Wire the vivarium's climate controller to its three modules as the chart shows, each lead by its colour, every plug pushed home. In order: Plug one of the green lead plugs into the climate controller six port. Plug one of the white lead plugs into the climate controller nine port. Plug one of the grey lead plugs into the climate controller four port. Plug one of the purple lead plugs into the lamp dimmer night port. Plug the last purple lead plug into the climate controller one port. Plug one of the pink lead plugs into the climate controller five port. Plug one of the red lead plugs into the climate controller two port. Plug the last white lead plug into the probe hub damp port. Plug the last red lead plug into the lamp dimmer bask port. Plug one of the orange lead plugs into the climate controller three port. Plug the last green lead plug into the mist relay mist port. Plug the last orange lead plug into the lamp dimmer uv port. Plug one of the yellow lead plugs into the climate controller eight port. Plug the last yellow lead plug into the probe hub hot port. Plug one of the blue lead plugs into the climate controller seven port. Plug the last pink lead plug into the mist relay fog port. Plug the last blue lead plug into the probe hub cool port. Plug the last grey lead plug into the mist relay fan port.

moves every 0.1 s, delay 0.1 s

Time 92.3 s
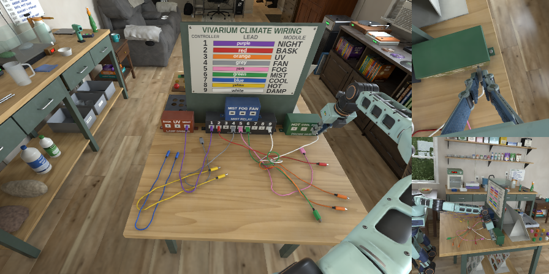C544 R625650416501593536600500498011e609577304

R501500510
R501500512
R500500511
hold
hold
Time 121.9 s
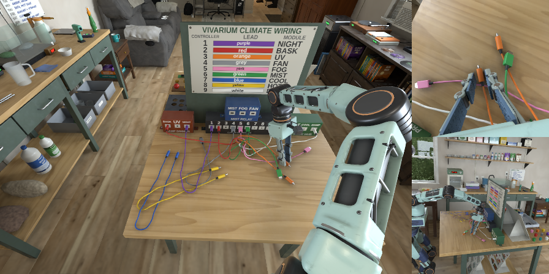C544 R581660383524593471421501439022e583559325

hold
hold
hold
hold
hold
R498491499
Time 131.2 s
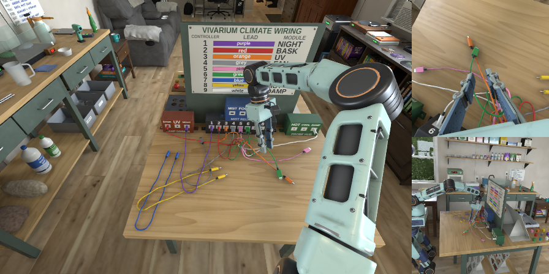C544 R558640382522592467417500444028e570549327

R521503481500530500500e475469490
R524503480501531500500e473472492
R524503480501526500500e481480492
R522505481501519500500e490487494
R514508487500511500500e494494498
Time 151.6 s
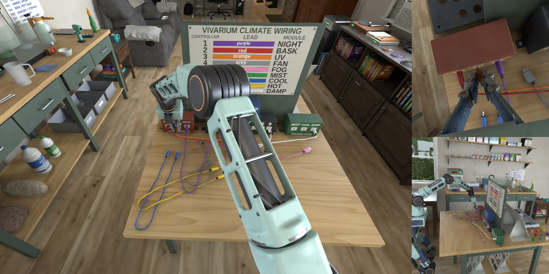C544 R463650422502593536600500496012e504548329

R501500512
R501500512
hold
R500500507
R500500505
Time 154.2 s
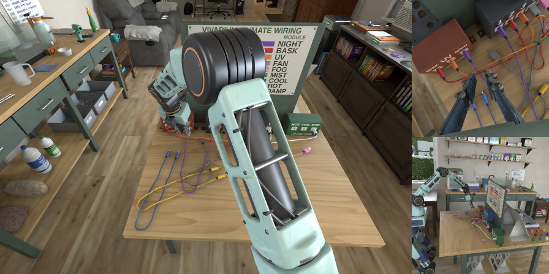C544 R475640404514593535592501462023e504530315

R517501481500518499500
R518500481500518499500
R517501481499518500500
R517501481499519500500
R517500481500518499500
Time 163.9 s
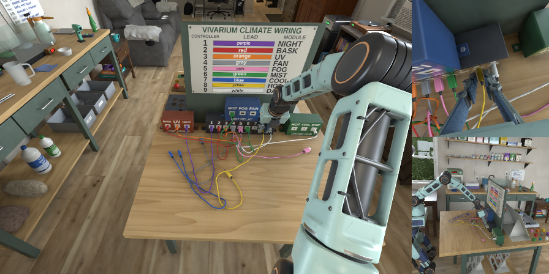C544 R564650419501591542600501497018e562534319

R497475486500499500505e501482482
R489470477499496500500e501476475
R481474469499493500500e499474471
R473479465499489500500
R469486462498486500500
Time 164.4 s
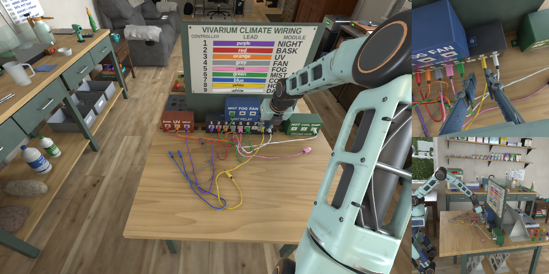C544 R559639409499591542600500503023e562524309

R467493461498485500500
R467499461498484500500
R466504461498483500500
R467507462498484501500
R467509462498485501500
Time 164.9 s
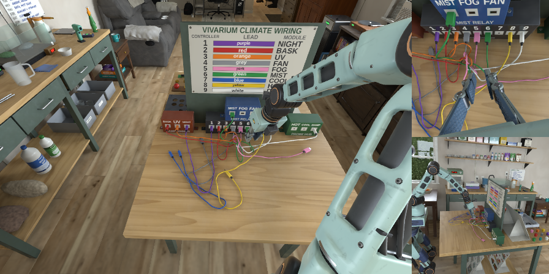C544 R542635388489592538595499530023e561515295

R469508464498486500500
R472508467498488500500
R476508471499491500500
R480508477499494500500
R484509482499496500500
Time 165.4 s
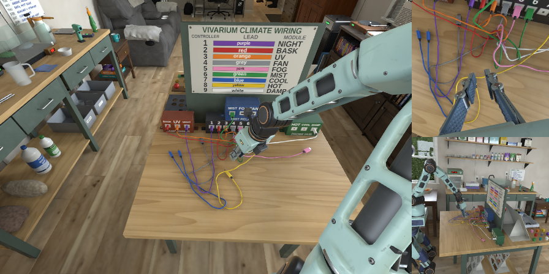C544 R527640370481593533586500551023e560511289

R491511490
R497511496
hold
hold
R500500500
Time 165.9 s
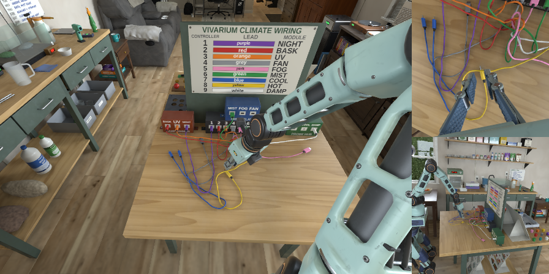C544 R522645364480593531584500554023e557511291

hold
R500503500
R501510499
R501518498
R501524498500499500500
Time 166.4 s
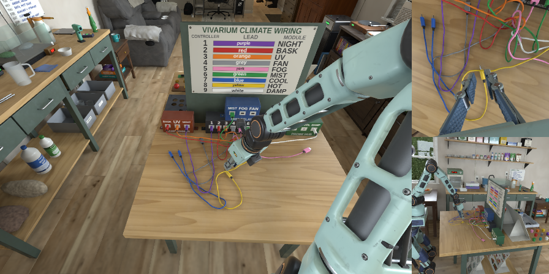C544 R522647364480593531584500554023e557512293

R501526498
R501522499
R500517499
R500512499
R501506500500500500477
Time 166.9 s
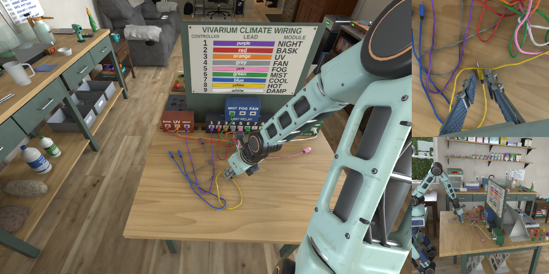C544 R522659363479593531584501555023e556517303

R500502500
hold
hold
hold
hold
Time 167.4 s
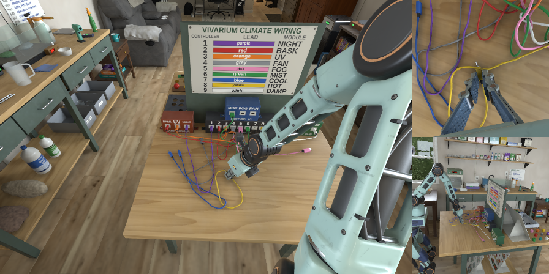C544 R523660364479593531584501555011e556518304

R502500497
R507498488
R513492483
R517479487
R523471498500502500500
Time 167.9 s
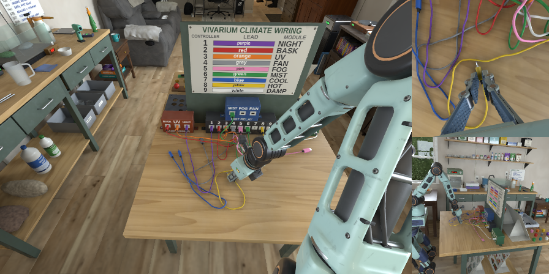C544 R526659359479593531584500555011e558516300

R536476516500505500500
R548485532500509501500
R553492539500512501500
R553494538500514500500
R552494537500515499500
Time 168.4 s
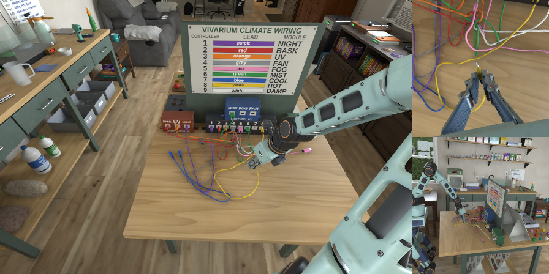C544 R546648369482593533590501544011e572517290

R552493538501515499500e510511510
R552494537501515499500e510512512
R553494537500516499500e508514515
R551494537500515499500e507515516
R549494536501513499500
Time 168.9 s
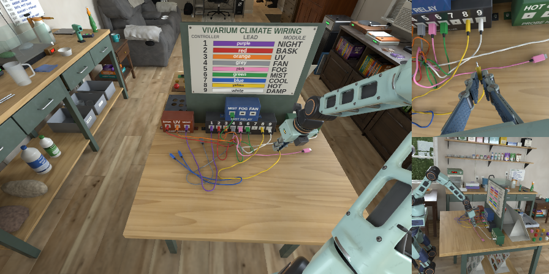C544 R575645389492593536598501517011e579524296

R544495532501511499500
R538498528501509499500
R532502526501506499500
R525508521501503499500
R515514516
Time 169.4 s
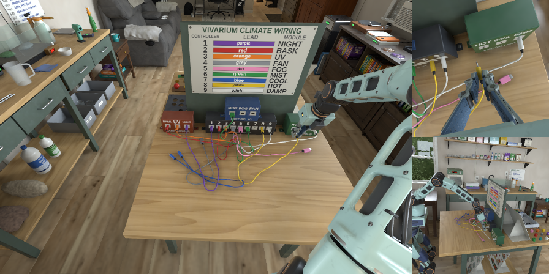C544 R597643406499593537600501499011e584535305

R506517510
R501513506
R500509503
R500504501
hold
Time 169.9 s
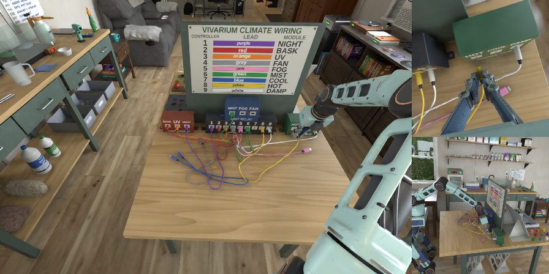C544 R601650412500593537600500498011e586542311

R500500500
hold
R501500501
R502499502
R502498504
R501499505500500499500
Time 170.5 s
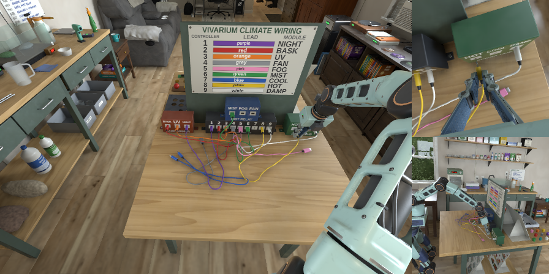C544 R602650412500593538600500498011e586542311

R500500505
R500500506
R501500506
R500500506
R501500507
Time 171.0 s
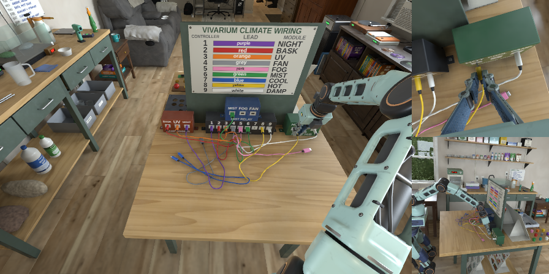C544 R602650415501593537600500498011e585544313

R501500508
R501500508
R501500509
R501500510
R501500512
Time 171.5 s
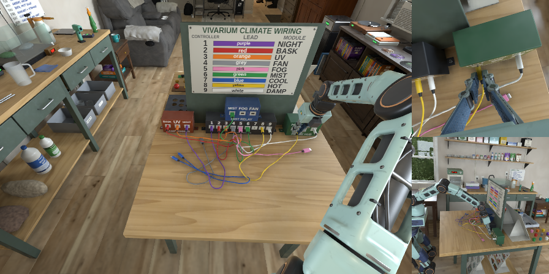C544 R602650417501593536600500498011e585546315

R501500513
hold
R501499509
R501499507
R501499505
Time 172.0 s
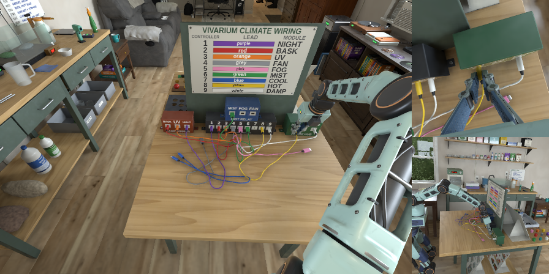C544 R602650418501594535600500498011e585547316

R501499502
R501499500
hold
hold
R501499500500501500510
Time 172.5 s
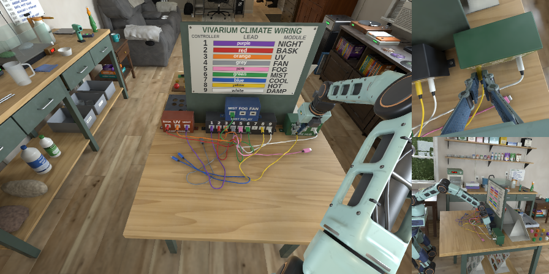C544 R602650417501593537600500498011e585546315

R501499500500501500507
hold
hold
R499498499
R499489495
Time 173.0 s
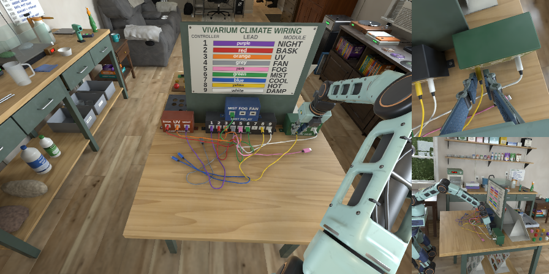C544 R602650417501593537600500497018e585546315

R496478490500499500505
R482473486500497500500
R466474484500495500500
R452479486500492500500e487474484
R443484487499490501500
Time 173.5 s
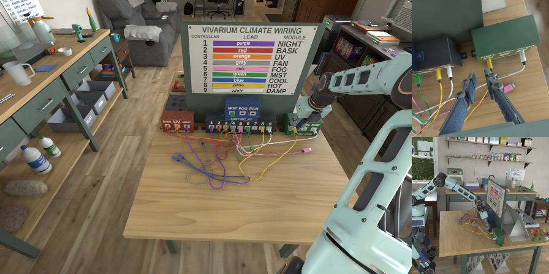C544 R592638411500593538600499503023e581535308

R442487487499488501500
R440487488499487500500
R440487488499486500500
R440488488499485501500
R441488488500484501500
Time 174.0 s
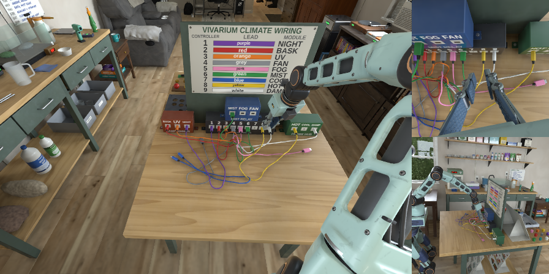C544 R560631404491593536597499526023e572524302

R441488488500484501500
R440491488499484501500
R440496488499484501500e491498504
R439502489500484501500e492501508
R440509488500484500500e491504512
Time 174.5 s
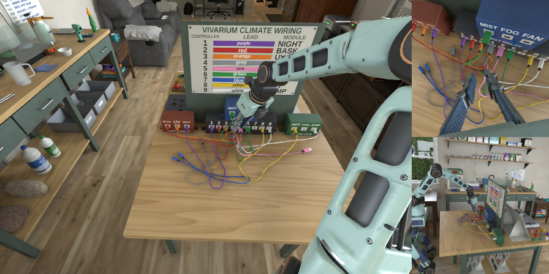C544 R527627397480593532585500553023e565519301

R440513488500484500500e488507516
R440515488499485501500
R443515489499487501500
R444514489500487501500
R448513489500489500500
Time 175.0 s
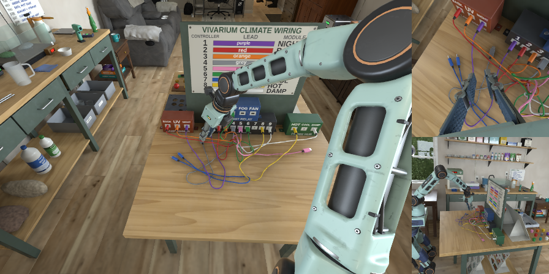C544 R495634391473593524567500574023e557523310

R452512490500491500500
R458512492500493501500
R465510493500495501500
R472509494501496500500
R476510495501497500500
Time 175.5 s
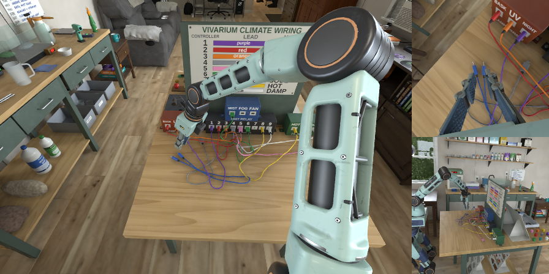C544 R472640386469593520556501583023e546527318

R486511497
R495511498
R499507499
hold
hold
